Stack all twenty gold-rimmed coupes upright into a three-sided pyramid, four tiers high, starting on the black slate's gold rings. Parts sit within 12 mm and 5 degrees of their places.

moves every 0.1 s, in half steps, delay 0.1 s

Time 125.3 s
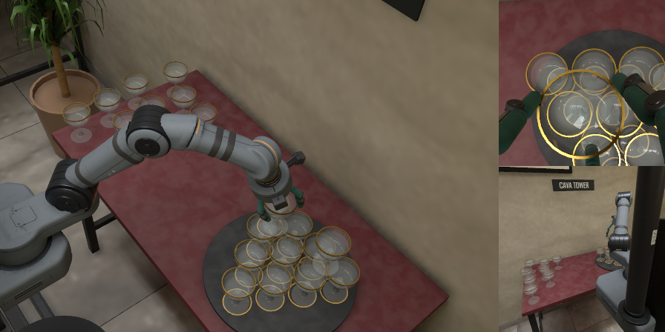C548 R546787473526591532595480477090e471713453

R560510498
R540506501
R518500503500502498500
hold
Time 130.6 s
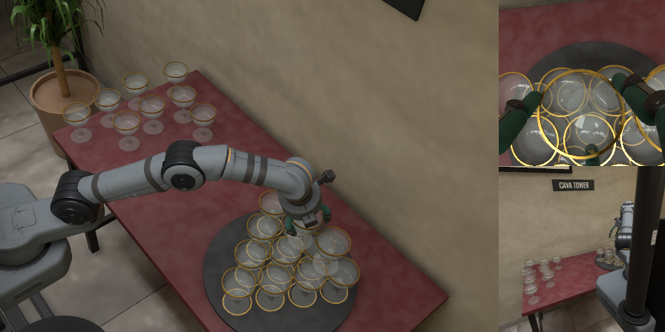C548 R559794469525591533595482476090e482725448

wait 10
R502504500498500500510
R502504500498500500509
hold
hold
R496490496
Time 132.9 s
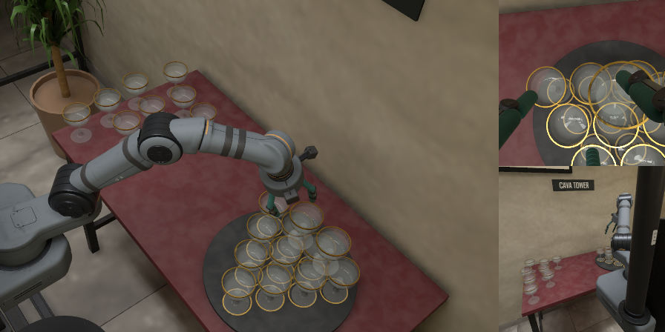C548 R544783482526591533595481476099e466710460

R443526594
R445526592498498500500
R445528594
R445526594
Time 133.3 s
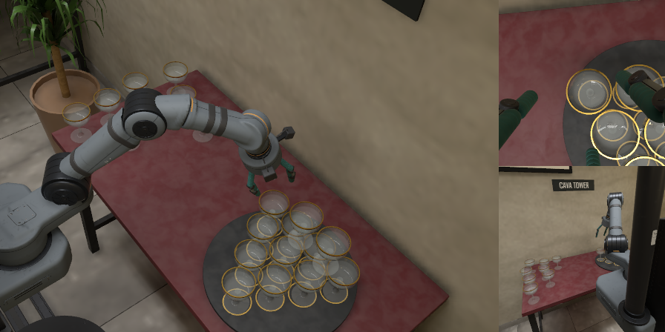C548 R533789502526591532595482477099e456708474

R445526594500500498500
R445526594
R443526592
R445526594
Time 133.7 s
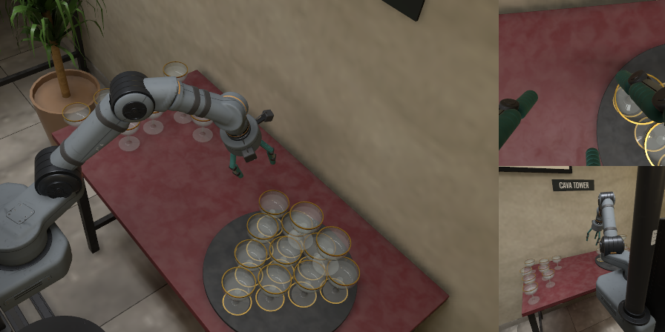C548 R521794523526591532595481476099e448707485

R445526594
R445528594500498498500
R445526592
R443526594
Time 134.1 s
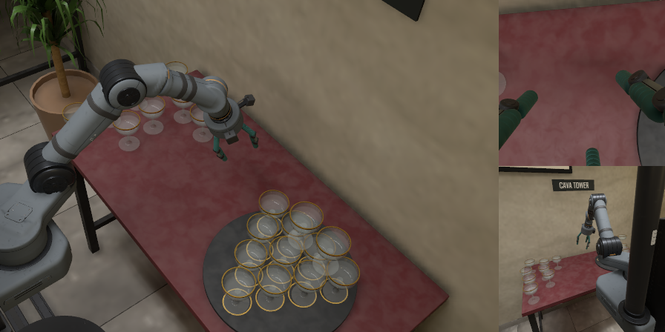C548 R511800541526591532595480477099e443709494

R445526594
R445528594
R445526594500500498500
R445524594
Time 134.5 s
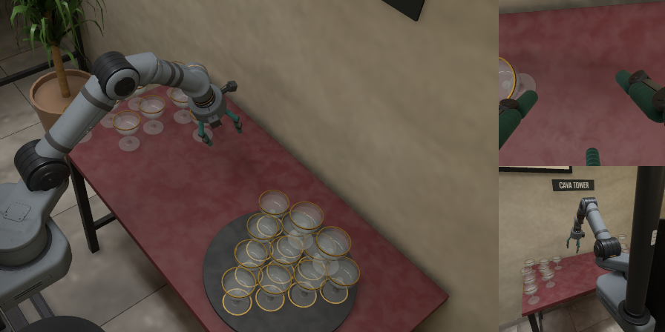C548 R498806564527591532595480477099e435715510

R445524594500498498500
R447526590
R453524582
R460520567
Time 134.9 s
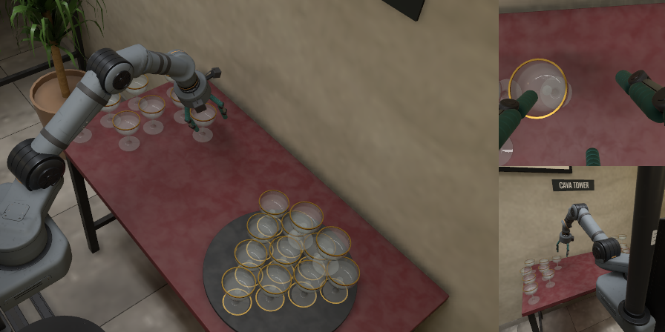C548 R487812583527591531595479478099e430723522

R470514551
R481508533
R493502514
R498500502
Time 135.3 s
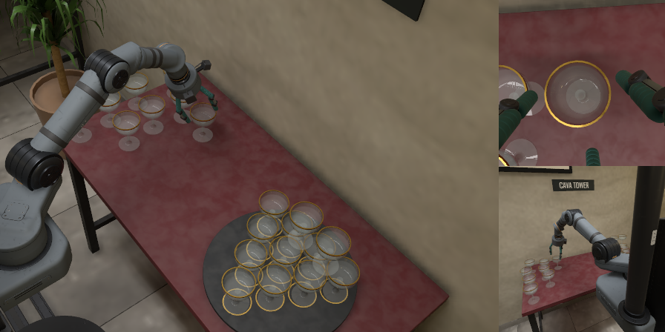C548 R482814593527591531595479478099e428727526

R500500500
hold
R504508504500500500503
R508528510
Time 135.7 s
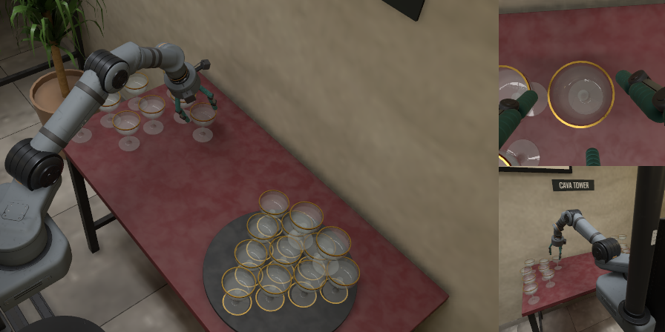C548 R482815593527591532595479478099e428728527

R513544516
R513546518
R513538514
R508526510
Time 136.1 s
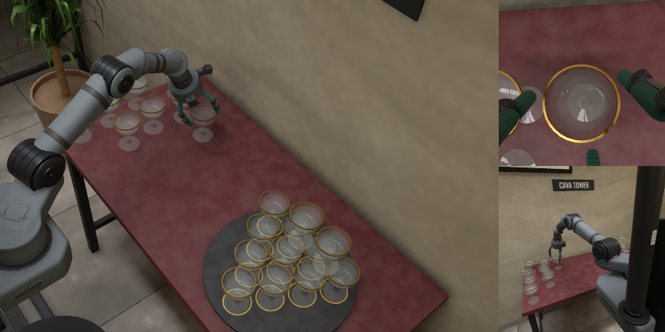C548 R484823596527591531595479478102e431737530

R504516506
hold
hold
hold
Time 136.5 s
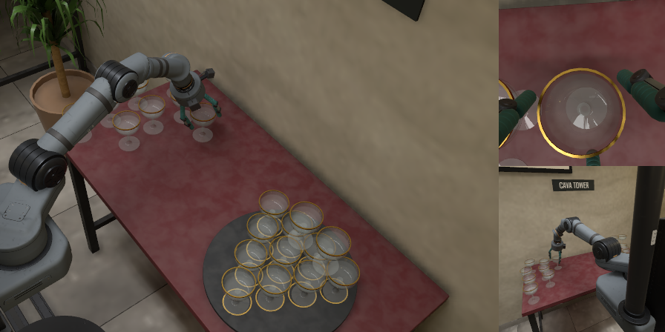C548 R485826598527591531595479478102e432739530

hold
R502500500500500500475
hold
R500500500
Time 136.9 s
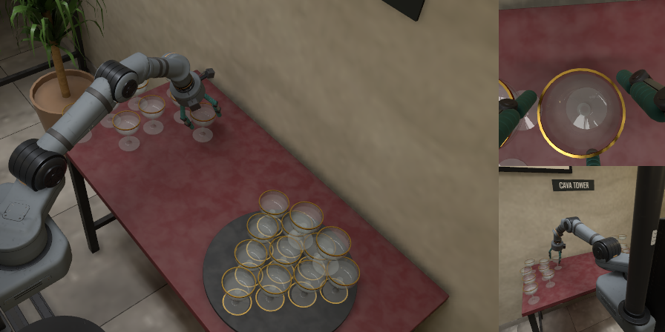C548 R485826597527591531595479478098e432739530

hold
hold
hold
hold
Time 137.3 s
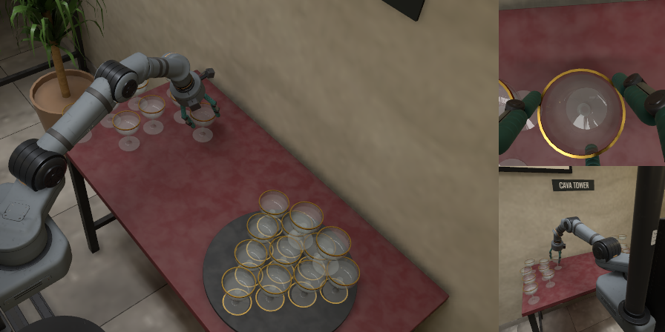C548 R485826597527591532595479478090e432739530

hold
R500492500
R500470500
R506444490
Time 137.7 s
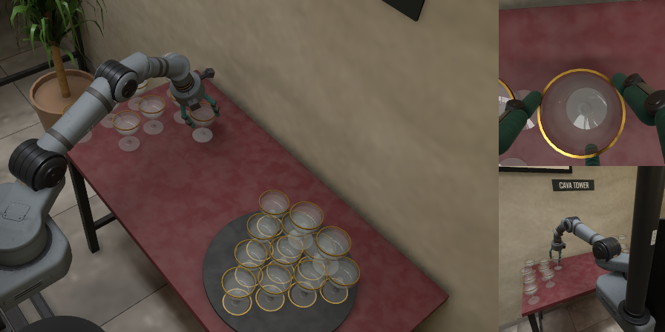C548 R485825597527591531595479478090e432738530

R515430461
R526432435500502500500
R531446415
R534462403
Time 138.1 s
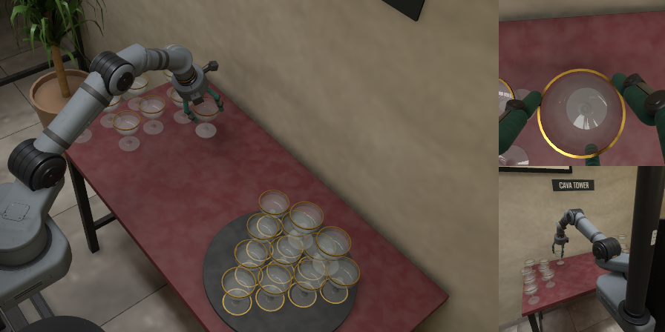C548 R490810585528591532595479477090e432723521

R536472397498504500500
R538474397
R538476397498504502500
R538476395498504502500
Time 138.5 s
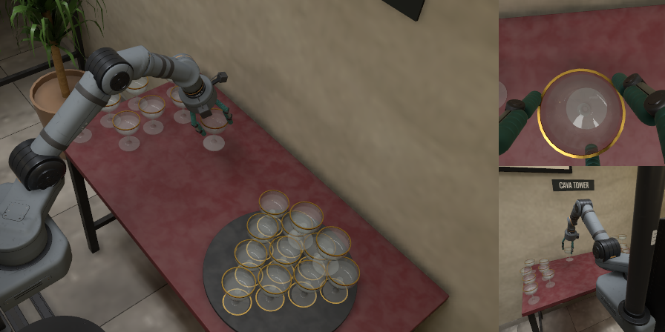C548 R496805566529591531594478475090e433715511

R540476394498504500500
R538476397500504500500
R538476397500506502500
R538476397498506502500
